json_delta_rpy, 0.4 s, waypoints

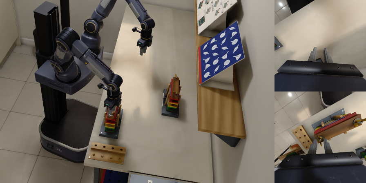R 447 -328 210, 0 0 -100, 11 99 0, 23. L 430 202 242, 0 0 -100, 26 96 0, 24. Base. Camera 822 -1353 1535, -16 67 -72, 92 36 13

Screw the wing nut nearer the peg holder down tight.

{"right": {"position": {"x": 0.2, "y": 0.2, "z": 4.2}, "rotation": {"roll": 0.1, "pitch": 0.0, "yaw": 48.5}}, "left": {"position": {"x": 0.1, "y": 0.3, "z": -0.1}, "rotation": {"roll": 0.0, "pitch": 0.3, "yaw": 0.1}}, "base": {"forward": 0.0, "left": 0.2, "turn_left": -0.1}}
